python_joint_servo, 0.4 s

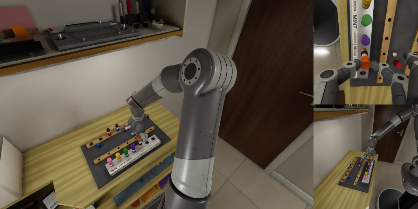R joints 57 28 51 122 -45 47 -1, 510 -99 143, 7 1 -100, 100 7 7, 18, tips 0 -22 175, 30 94 177, 0 19 178, -30 94 176. Torso joints 762. Base. Camera 10 109 841, 64 -42 -64, -56 -83 0
arm.servo_j([0.994, 0.490, 0.888, 2.125, -0.779, 0.818, -0.025])
arm.gripper.move(0.018)
arm.move_thumb(0.000, -0.022, 0.175)
arm.move_index(0.030, 0.094, 0.177)
arm.move_middle(0.000, 0.019, 0.178)
arm.move_ring(-0.030, 0.094, 0.176)
torso.move(0.762)
base.move(0.000, 0.000, 0.000)

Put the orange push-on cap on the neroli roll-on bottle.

arm.servo_j([0.939, 0.536, 0.831, 2.126, -0.820, 0.782, 0.029])
arm.gripper.move(0.003)
arm.move_thumb(0.000, -0.014, 0.172)
arm.move_index(0.030, 0.095, 0.176)
arm.move_middle(0.000, 0.005, 0.172)
